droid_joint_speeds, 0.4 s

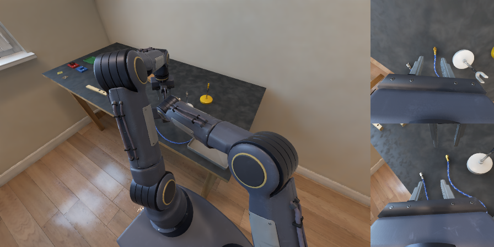R joints -63 66 13 61 -34 33 32, 318 442 93, 26 60 -75, 85 -51 -11, 44. L joints 20 19 -16 78 -13 69 19, 421 522 94, 2 5 -100, 78 -63 -1, 44. Torso joints 359. Camera 31 52 588, 49 41 -77, 64 -77 0

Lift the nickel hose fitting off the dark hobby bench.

[-0.22, 0.35, -0.12, -0.36, -0.17, -0.24, -0.06, 0.60, -0.03, 0.08, -0.05, 0.00, 0.03, -0.09, 0.32, 0.60, 0.000]
